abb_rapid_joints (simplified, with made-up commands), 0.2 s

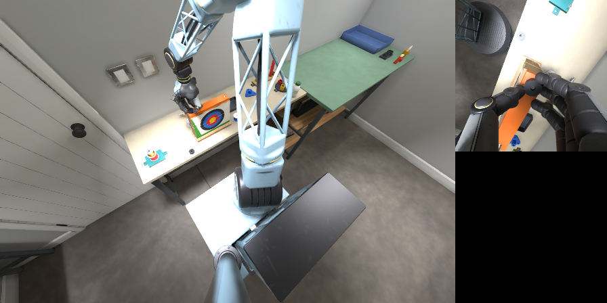R joints 31 20 32 118 -14 44 -13, 611 -39 256, 3 1 -100, 93 36 3, 28, tips 0 -23 175, 30 16 176, 0 28 178, -30 11 175. Torso joints 680. Base. Camera -7 163 864, 40 -29 -87, -59 -81 0
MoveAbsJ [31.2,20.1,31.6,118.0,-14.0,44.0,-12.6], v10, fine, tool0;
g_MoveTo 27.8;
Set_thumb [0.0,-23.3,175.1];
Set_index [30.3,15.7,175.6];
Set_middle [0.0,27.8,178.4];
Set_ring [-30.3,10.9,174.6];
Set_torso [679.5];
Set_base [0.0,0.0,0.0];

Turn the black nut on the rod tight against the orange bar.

MoveAbsJ [27.6,19.4,27.7,118.3,-12.6,43.5,5.4], v80, fine, tool0;
g_MoveTo 13.0;
Set_thumb [0.0,-7.3,169.1];
Set_index [30.3,13.7,175.6];
Set_middle [0.0,12.8,174.4];
Set_ring [-30.3,11.1,175.2];
Set_base [0.1,0.0,0.0];
